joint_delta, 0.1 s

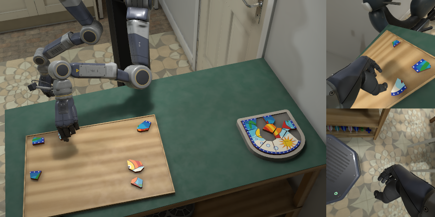R joints 87 -23 -22 79 -7 -57 -62, 171 -295 544, -56 0 -83, 83 0 -56, 32, tips 15 23 124, 21 70 125, 4 70 125, -12 70 122, -28 73 109. L joints 20 44 -51 85 0 -99 62, 571 176 885, -2 3 -100, -82 -58 0, 22, tips 15 -21 124, 15 -72 125, 6 -44 74, -10 -40 66, -22 -39 60. Torso joints 569. Base. Camera 1174 929 1984, -59 -34 -74, -49 87 -2

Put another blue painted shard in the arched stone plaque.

R500500500500500500500499t500499500i500500500m500500500r500500500l500500500 L404543522408514532539501t500499500i500500500m500500500r499500500l500500500 B500500500
